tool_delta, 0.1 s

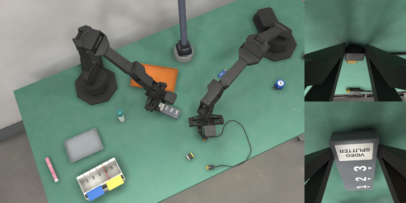R -23 1499 640, 28 95 -16, 46 2 89, 45. L 174 1501 499, 2 92 -38, 100 1 7, 22. Camera 1517, -4 91 41, 100 5 0

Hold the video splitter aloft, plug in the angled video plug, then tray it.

R501499499500501500490 L502501500500501501490
